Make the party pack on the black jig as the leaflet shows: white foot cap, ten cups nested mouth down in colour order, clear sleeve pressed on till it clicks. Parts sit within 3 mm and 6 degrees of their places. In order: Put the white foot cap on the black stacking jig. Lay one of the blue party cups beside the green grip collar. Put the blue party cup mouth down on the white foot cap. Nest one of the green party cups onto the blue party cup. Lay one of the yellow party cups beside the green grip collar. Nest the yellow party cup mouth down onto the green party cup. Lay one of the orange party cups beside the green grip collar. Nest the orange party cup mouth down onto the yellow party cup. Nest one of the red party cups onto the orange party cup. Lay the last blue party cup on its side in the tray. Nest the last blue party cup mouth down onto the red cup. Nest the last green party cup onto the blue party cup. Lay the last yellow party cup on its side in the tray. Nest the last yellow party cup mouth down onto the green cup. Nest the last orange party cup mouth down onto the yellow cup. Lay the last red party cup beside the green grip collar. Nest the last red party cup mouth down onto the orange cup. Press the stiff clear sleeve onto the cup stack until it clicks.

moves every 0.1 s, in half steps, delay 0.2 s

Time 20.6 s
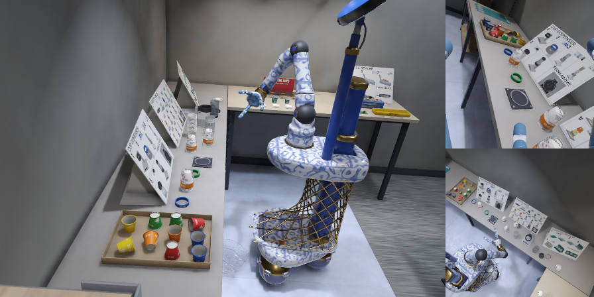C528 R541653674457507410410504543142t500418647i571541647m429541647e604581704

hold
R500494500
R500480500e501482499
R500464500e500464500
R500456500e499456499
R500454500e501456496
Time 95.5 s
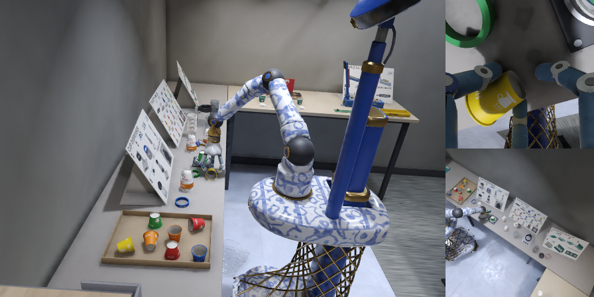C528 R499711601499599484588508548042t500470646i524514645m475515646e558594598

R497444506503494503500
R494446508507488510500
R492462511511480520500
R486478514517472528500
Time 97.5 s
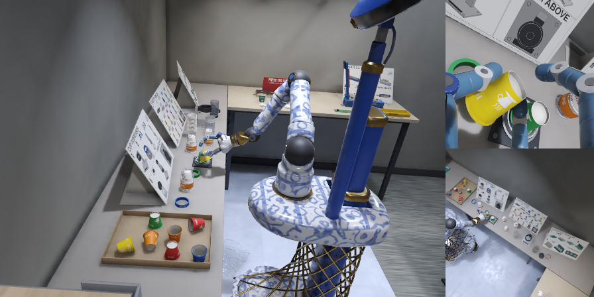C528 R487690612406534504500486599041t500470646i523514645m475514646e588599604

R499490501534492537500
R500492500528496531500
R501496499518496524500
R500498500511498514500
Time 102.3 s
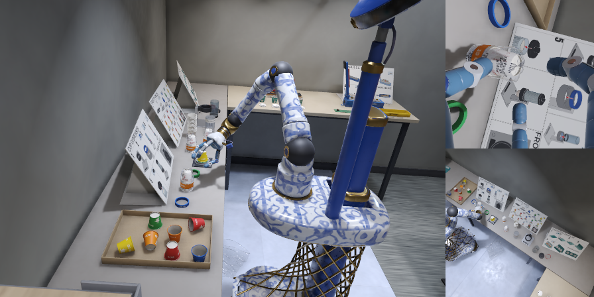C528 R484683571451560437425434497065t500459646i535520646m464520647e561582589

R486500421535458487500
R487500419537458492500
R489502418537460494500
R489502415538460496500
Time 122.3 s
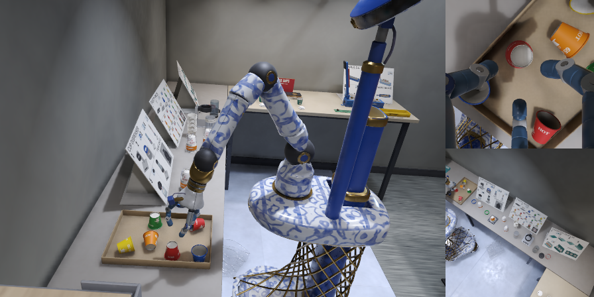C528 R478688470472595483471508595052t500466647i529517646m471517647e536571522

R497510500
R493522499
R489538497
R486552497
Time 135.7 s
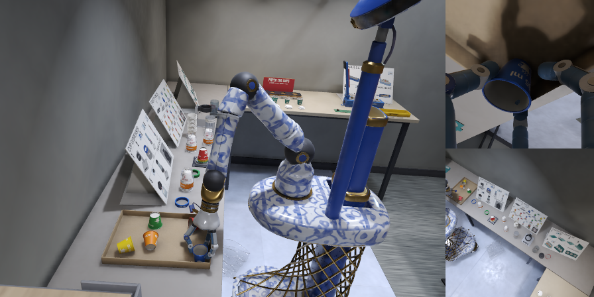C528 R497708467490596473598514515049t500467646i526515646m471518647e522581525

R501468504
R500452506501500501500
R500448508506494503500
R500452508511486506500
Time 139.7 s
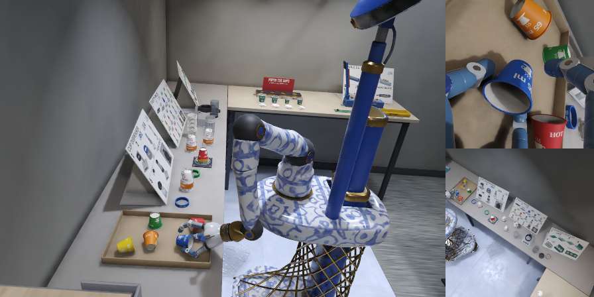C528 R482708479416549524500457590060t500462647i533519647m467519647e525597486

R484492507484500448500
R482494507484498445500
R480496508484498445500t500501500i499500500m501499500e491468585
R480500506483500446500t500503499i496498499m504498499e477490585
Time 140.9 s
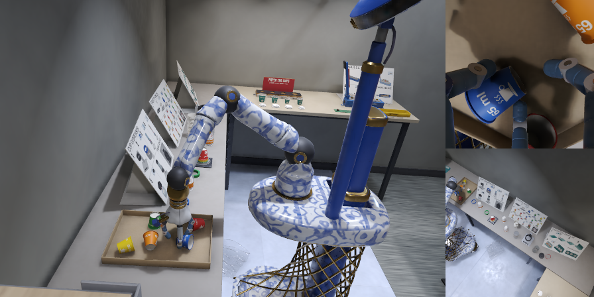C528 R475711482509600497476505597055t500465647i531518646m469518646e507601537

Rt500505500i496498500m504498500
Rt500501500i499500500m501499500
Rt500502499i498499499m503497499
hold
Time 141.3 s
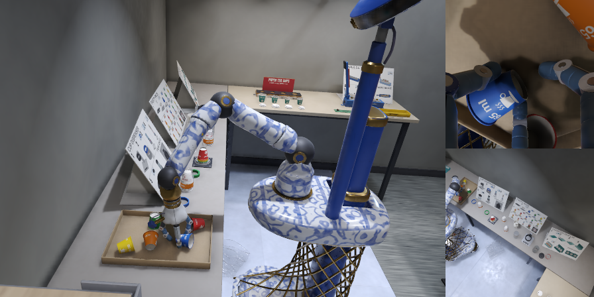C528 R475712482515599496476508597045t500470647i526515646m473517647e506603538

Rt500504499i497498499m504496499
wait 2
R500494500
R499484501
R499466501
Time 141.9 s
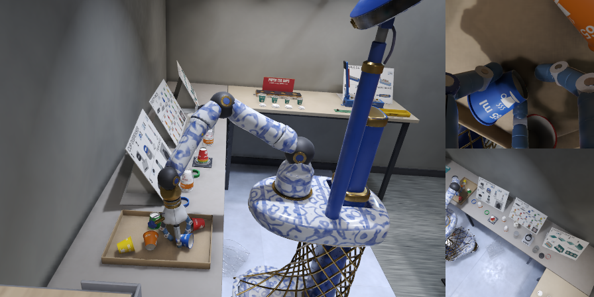C528 R475711482515599496476508597042t500471646i523513645m474516647e506603538

R496450504
R494440520500498506500
R490436541499496513500
R487442569494492523500
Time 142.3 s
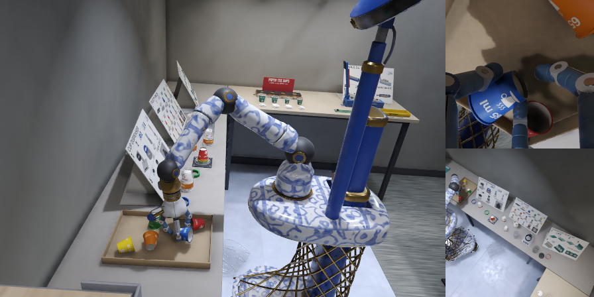C528 R474700485511599495475507597041t500471646i523513645m474515647e509597541

R484452592494488531500
R486456610496486538500
R487460617496486541500e596430554
R489460619496486544500
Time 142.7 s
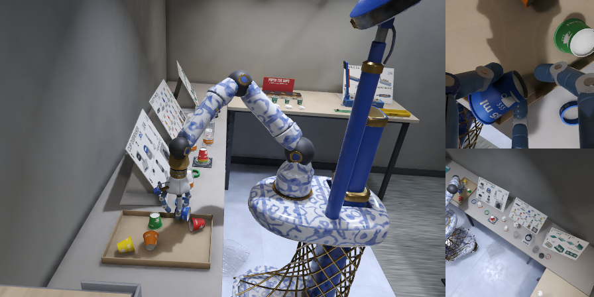C528 R470689506486599491465504594041t500471646i523513645m475515647e525582554

R490460620497486545500
R493460623497488545500
R496462620497488545500
R503468622497488545500
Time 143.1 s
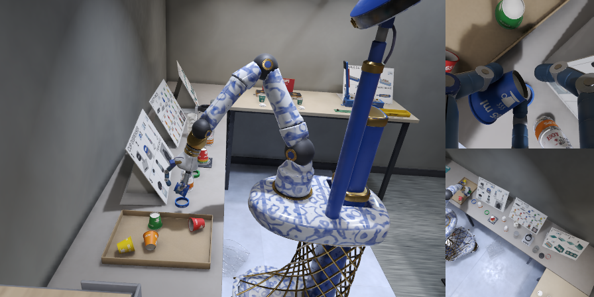C528 R466680532454588485457493590040t500471646i523513645m475515647e548570563

R508472624496490547500e569496538
R517478627496490547500e562512554
R525484627496490544500e561528572
R535494623496492544500e561546586
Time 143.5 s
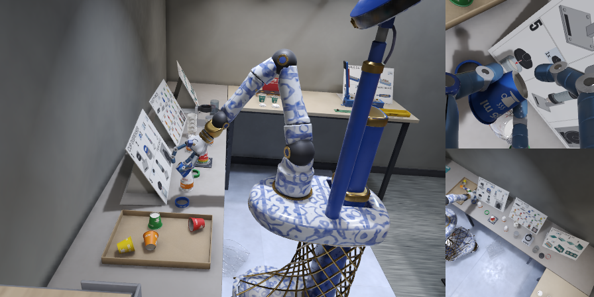C528 R468675556431569479454481587040t500471646i523513645m475515647e564569572

R542504622497494545500e564562595
R549512620497498545500e569580598
R556522619497500545500
R561530612501504547500
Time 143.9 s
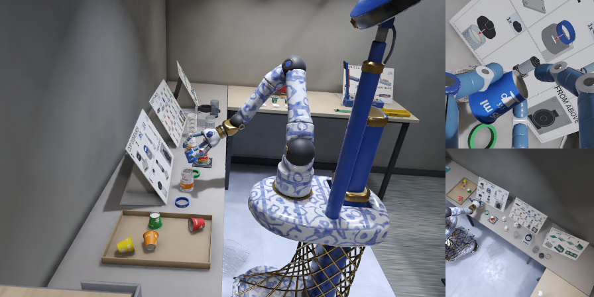C528 R476673582413542474459468585040t500471646i523513645m475515646e578581591

R562536605503508545500
R561536592504512541500
R555534575503512534500
R540526551504510524500
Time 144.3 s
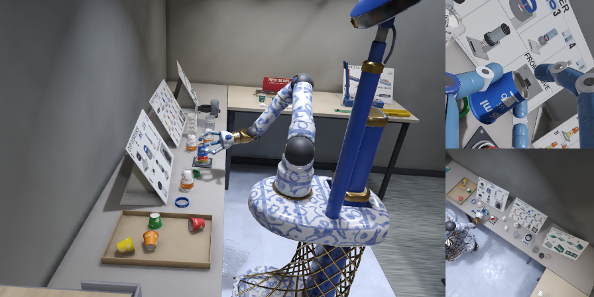C528 R490679607402508480479454586040t500471646i523513645m475515646e594604606

R524516530503506514500
R510508513500504506500
hold
hold
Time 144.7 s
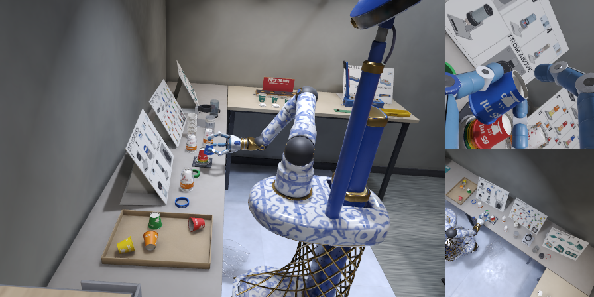C528 R495682613401499485487451586040t500471646i523513645m475515646e599614610

R500500500
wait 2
R496500507
R489498517501500501500
R480496534503500500500
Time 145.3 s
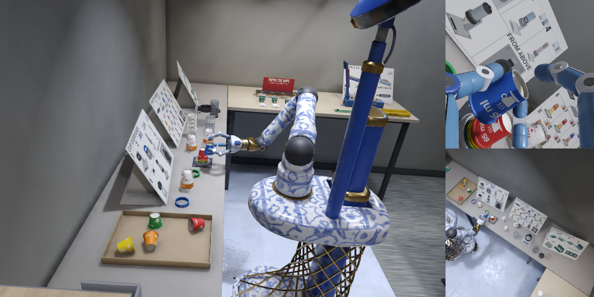C528 R495682614401499485487451586040t500471646i523513645m475515646e599614610

R475496548504500499500
R473500552
R473506549501502499500i499500500m502496499
R480518534501502499500
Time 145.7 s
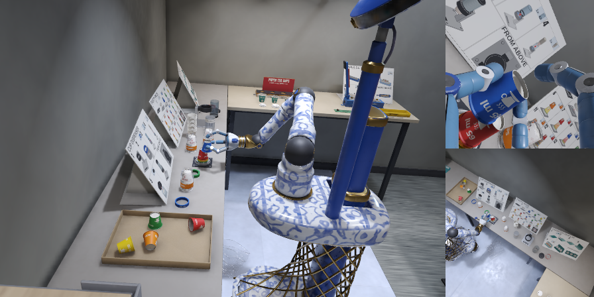C528 R490681621401499484487449585040t500471646i523513645m475515646e594616611

R489532520
R496540510
R500544503
R501540499501500499500
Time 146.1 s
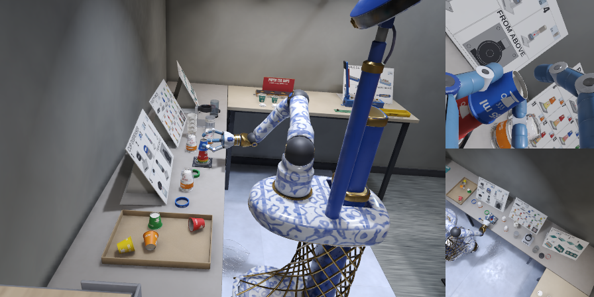C528 R487688628401500484487449585040t500471646i522513645m474514646e591623614

R500532497m502498499
R499518499t500501500m501499500
R500510500t500499500i501500500m499499500
Rt500498500i501501500m498499500
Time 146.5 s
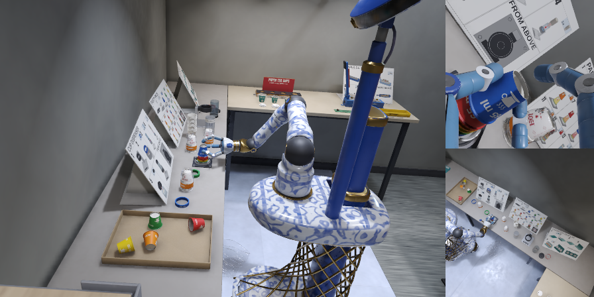C528 R487694628401500484487449585040t500471646i522513645m475516647e590628615

Rt500498500i502501500m498500500
R500500500t500498500i503502500m498500500
Rt500495500i506503501m496502500
Ri506503501
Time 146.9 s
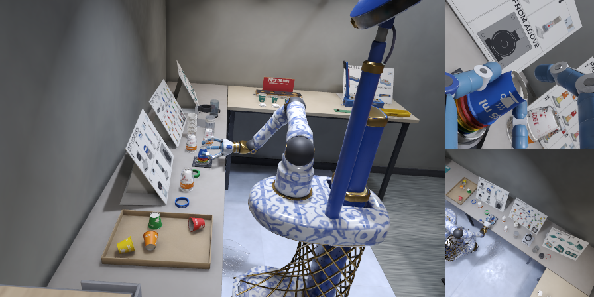C528 R487695628401500484487449585045t500469647i524514645m472516647e590628615

hold
Ri503502501
R500494500
R500488500
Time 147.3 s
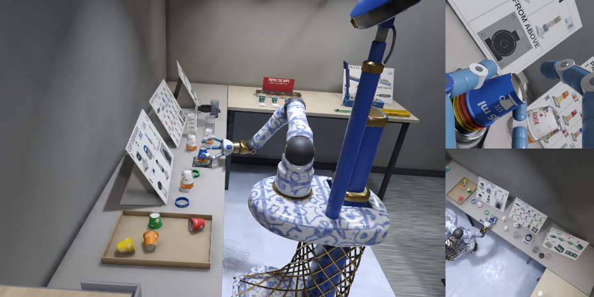C528 R487695628401500485487449585055t500464647i530517646m469518647e590628615

R499472496
R494458492501498499500t500502500i499499500m502499500
R484450473507496493500t500503500i496497499m505497499
R472450452513492487500t500501500i499499500m502499500
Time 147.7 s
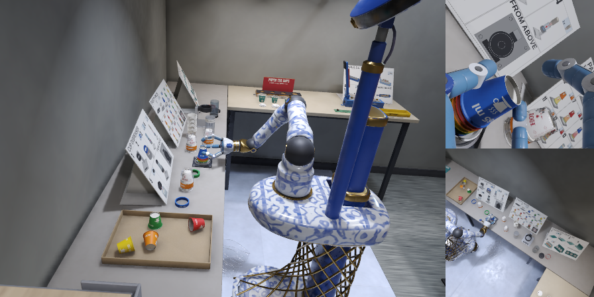C528 R486691628401501484486448585056t500464647i530518647m469518647e590623614

R459460428517486483500e477426477
R449470409520484477500m499501500
R448478397525482475500
R449482392527480473500
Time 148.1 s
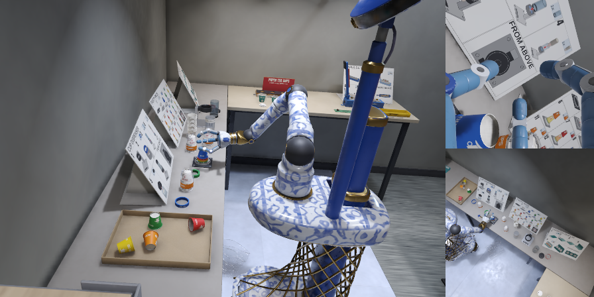C528 R478681612404516477472441576051t500466647i529517647m471517647e585607609

R451484391527482473500
R452486390527482473500
R455490387527482473500
R458496384527484473500
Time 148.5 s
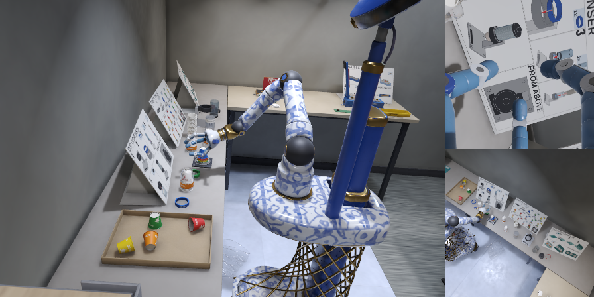C528 R469679591412537470452436560052t500465647i529517647m471517647e573591599

R463500384530484473500
R468504383530482473500e438456432
R475508381530482473500e438464429
R480512378531482475500e436470425
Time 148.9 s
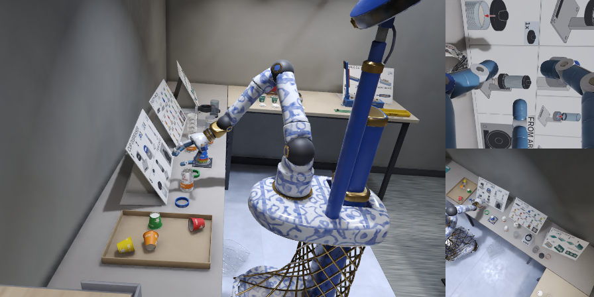C528 R461680565426561470433437538052t500465647i529517647m471517647e559579585

R487514377531482475500e441484438
R493518377533480473500e441504458
R493518380531478475500e434516465
R497518378530478476500e426522460
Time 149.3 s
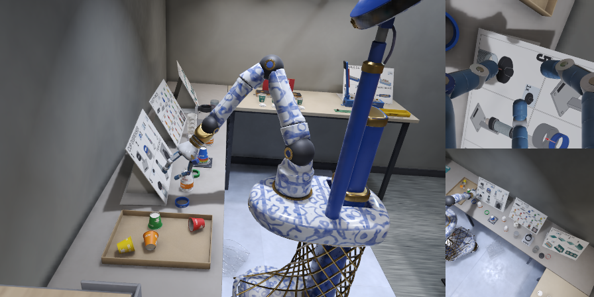C528 R458683539444580478417446512052t500465647i529517647m471517647e545576571

R501514388527480479500e431524456
R504510405521484482500e439522453
R506506432516488487500e455518463
R504504459510492493500e473512476
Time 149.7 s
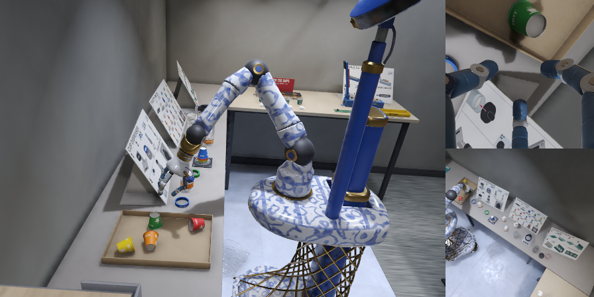C528 R458687514462592489409461488052t500465647i529517647m471517647e530580561

R501502482504498496500
R500500494501500499500
hold
hold
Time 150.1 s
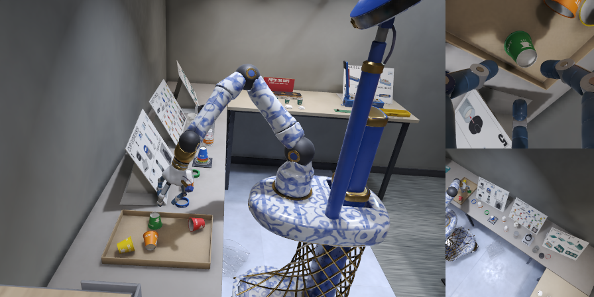C528 R459688506468594493407467481052t500465647i529517647m471517647e526582558

hold
hold
R500500503
hold
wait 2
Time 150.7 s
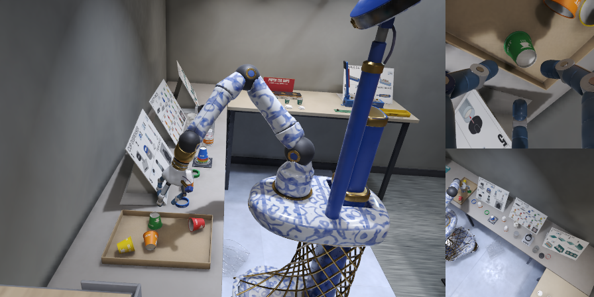C528 R459688507468594493408467481052t500465647i529517647m471517647e527582558

R496508499
R490518496
R483536494
R477550492
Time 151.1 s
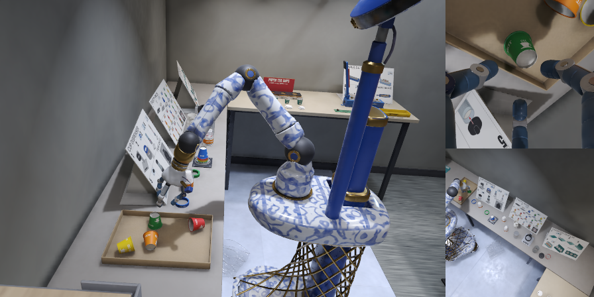C528 R458690506468594493408467481052t500465647i529517647m471517647e525583558

R477558492
R479560493
R482550496
R487536499t500503500i497498500m502498500
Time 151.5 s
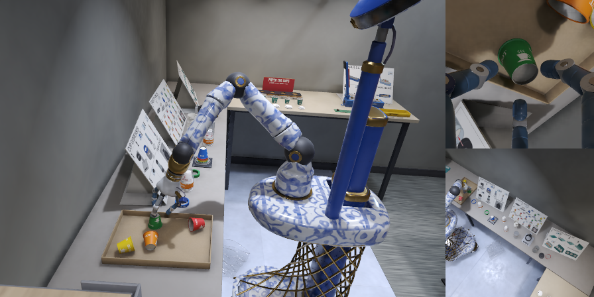C528 R453702505468594493407467481052t500465647i529517647m471517647e516592555

R493520499t500509500i495497500m507496500
R497510497t500510500i495497500m509495500
R500504500t500505500i495497500m504498500
Ri498499499
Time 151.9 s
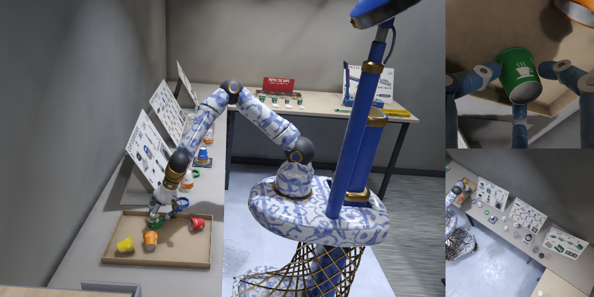C528 R451708504468594493408467481041t500473647i526515647m475514647e513596554

Rt500502499i495497498m504497498
hold
hold
hold
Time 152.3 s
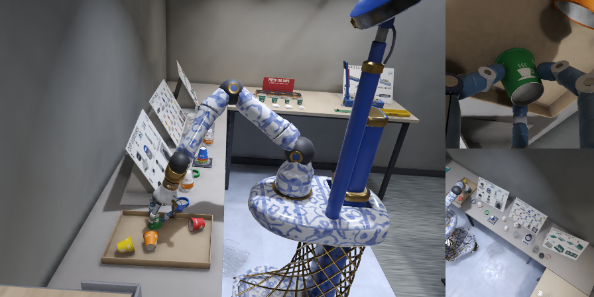C528 R451708504467594493408467481039t500474647i525514647m476514647e513595554

R500494500
R500486500
R503470500
R506456503
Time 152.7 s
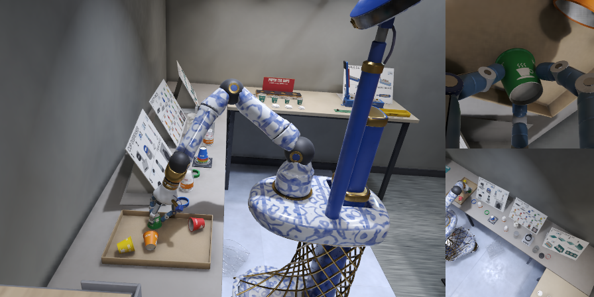C528 R451707504467594493408467481038t500473647i524514647m476513646e514595554

R510444516501502499500
R510438530501508499500
R511444554503514500500
R513452578503520500500
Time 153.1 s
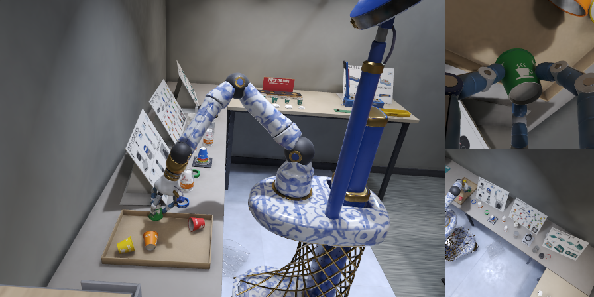C528 R453695508467594494407467483038t500473647i524513646m476513646e520588557

R513458598503524500500
R511464607503528500500
R508470610504530501500
R507472615503530503500
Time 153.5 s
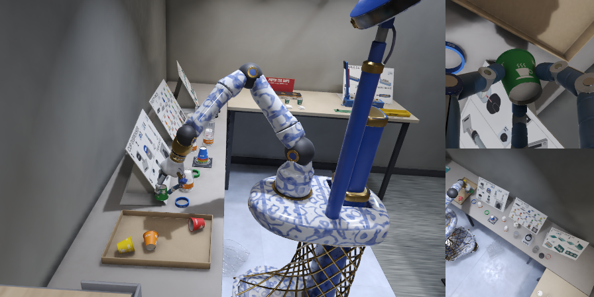C528 R456686528467594502406467499038t500473647i524513646m476513646e532580563

R507474615503530503500t500503499i498499499m503499499
R508476613503530503500
R511482613501530504500
R515488615501530504500
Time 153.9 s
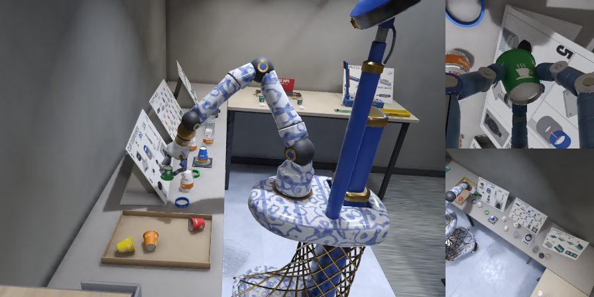C528 R457680556466593512410464523038t500474646i524514646m477514646e542576568

R520492613501530501500
R525498610500530500500
R532504612499530501500
R537508610499528501500
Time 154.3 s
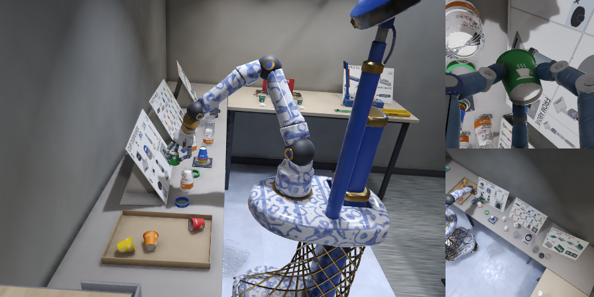C528 R462678578468593519416463540038t500474646i524514646m477514646e549575573

R540510610499528501500
R540510608497528500500e520508523
R538512595497526500500
R532510581499522501500
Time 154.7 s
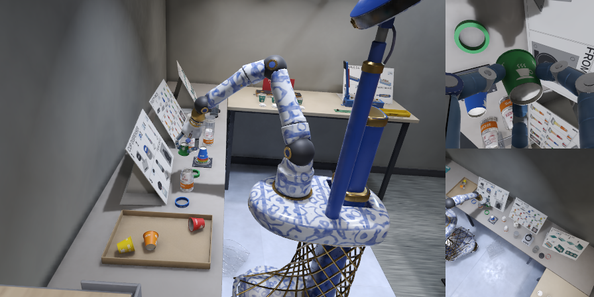C528 R470681602472593523427464558038t500474646i524514646m477514646e555577579

R524506558501516501500
R516502535501510501500
R507502513500504500500
R503500503
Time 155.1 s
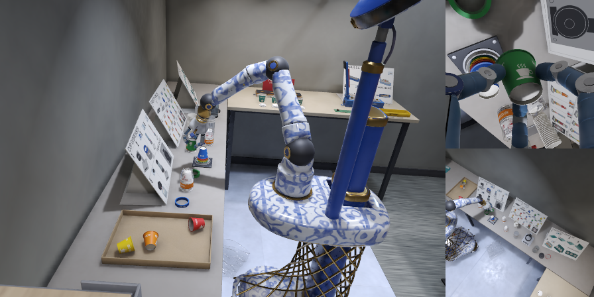C528 R476682616474593526436463568038t500474646i524514646m477514646e557578583

hold
R500500500
hold
R506500506
R514498514499500499500
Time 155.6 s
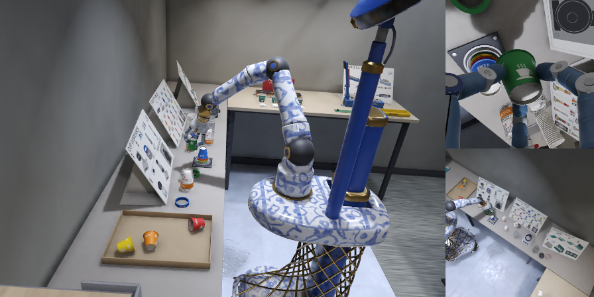C528 R476682616474593526436464568038t500474646i524514646m477514646e557578583

R528498525496500496500
R538502535497500494500m502497499
R542506540497500494500
R538512535496500496500
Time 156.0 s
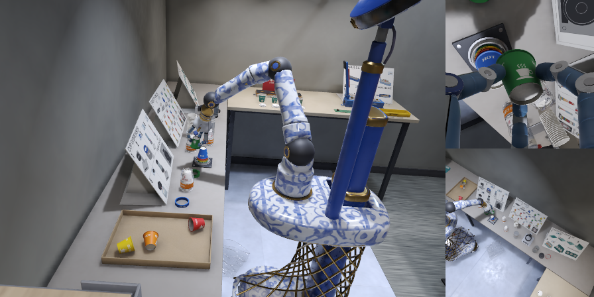C528 R481683621477594524435466568038t500474646i524514646m477513646e562579586

R528524525496500496500
R514534514
R506540506
R501542501
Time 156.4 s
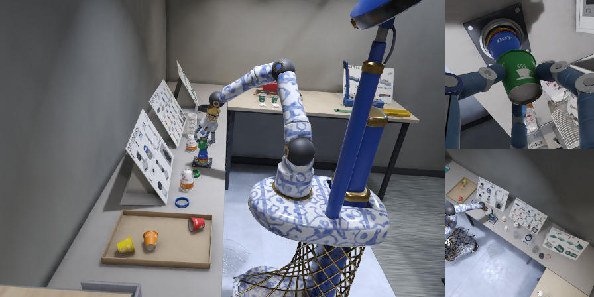C528 R488689627479595521434470569038t500474646i524514646m476513646e564582590

R500538500m503499500
R500530497i498499500m502499500
R500518497t500501500i499500500m501500500
R500510500t500499500i501500500m500500499
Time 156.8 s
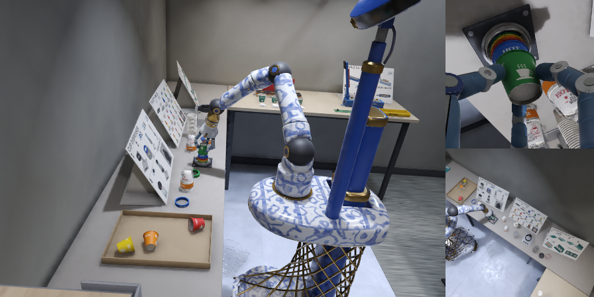C528 R488696627479595522434470569038t500475646i524514646m476513647e562586592

Rt500498500m499500499
Rt500497500i501501500m498500500
R500500500t500497500i502501500m498501500
Rt500497500i502502500m498502500
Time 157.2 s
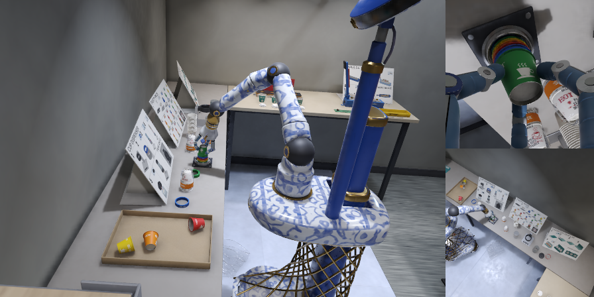C528 R488697627479595522434470569041t500472646i526514647m475514646e561586593

Rt500497500
hold
R500498500m499501500
R500494500t500499500
R500486500
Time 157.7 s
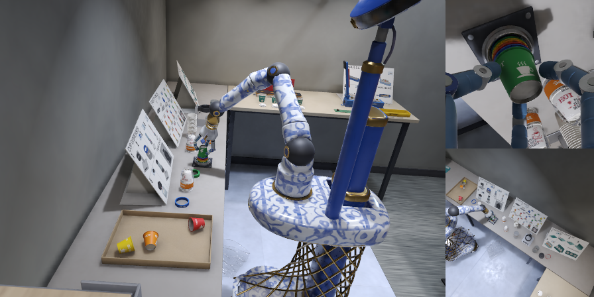C528 R488697627479595522434470569047t500469646i528516647m473515646e561586593

R497470494
R494456486t500497500i503501500m497502500
R484452465499500499500t500494500i505503500m495503500
R472456441497498497500t500495500
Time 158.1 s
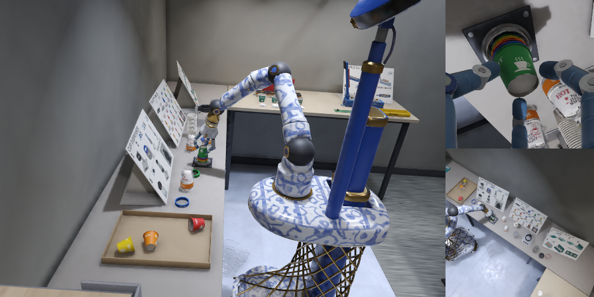C528 R487692626479595522434470569048t500468646i528516647m472516646e563583590

R460468415
R452478395496498499500e463476458
R451484385496496499500
R453490383494496500500
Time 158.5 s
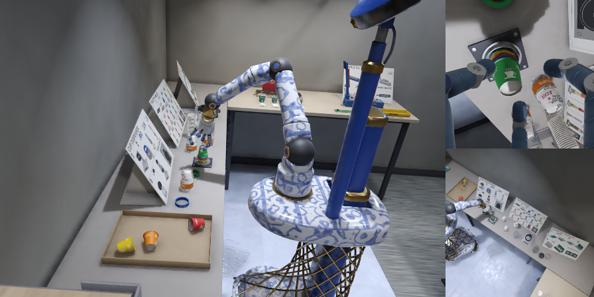C528 R479683608480596520433472569059t500462646i532519647m467519646e558578582

R456492383494496503500
R456494380494496503500
R456498380494494503500
R456500380493494504500
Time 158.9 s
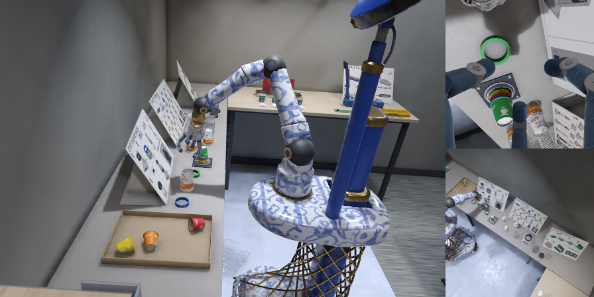C528 R471682585479596517431473568059t500462646i533519647m467519646e550575574

R459502380492494506500
R460504381490492507500
R462508380490492507500
R463510381490492507500e455510463
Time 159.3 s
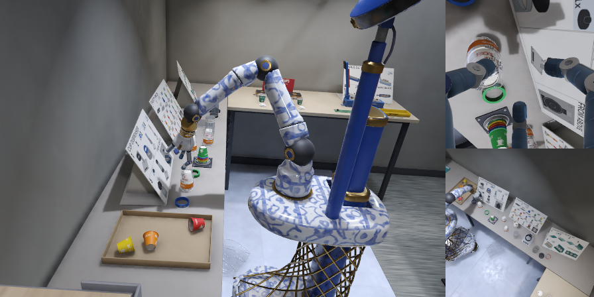C528 R460682555475596511429474565059t500462646i533519647m467519646e541576568

R465510380490492507500
R466512378489492508500
R466514381489492508500
R468512380489492508500
